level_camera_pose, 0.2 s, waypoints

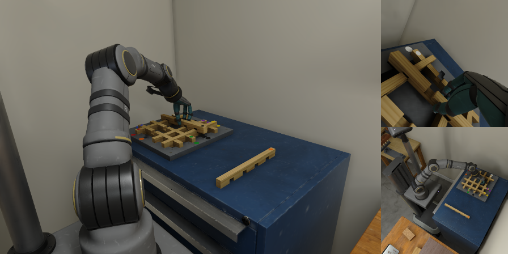R -43 346 951, -4 100 -1, 72 4 69, 10, tips 13 26 106, 18 49 107, 2 49 105. Base. Camera 390, -1 36 93, 100 3 0
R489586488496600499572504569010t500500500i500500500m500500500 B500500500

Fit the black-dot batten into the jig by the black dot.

R489588488496600499572504569000t501522493i499489496m501491495
